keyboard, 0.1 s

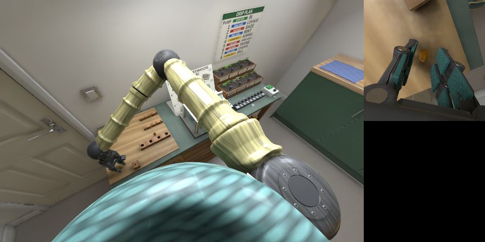R -376 769 241, 0 100 0, -25 0 -97, 34. Base. Head -25 53. Camera 1666, 0 80 60, 100 0 0

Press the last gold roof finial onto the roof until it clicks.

> f4
